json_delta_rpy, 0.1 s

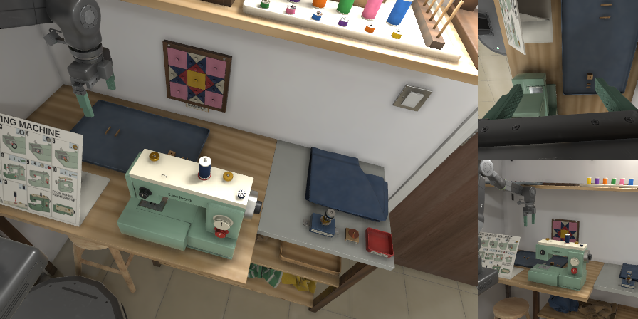R 506 -158 352, -2 0 -100, 100 5 -2, 110. Base. Camera -24 -602 892, 64 6 -77, 24 -96 12

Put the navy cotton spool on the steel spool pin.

{"arm": {"position": {"x": -1.7, "y": 0.3, "z": -1.1}, "rotation": {"roll": 0.0, "pitch": 0.1, "yaw": -0.2}}, "base": {"forward": 0.2, "left": 0.1, "turn_left": 0.1}}
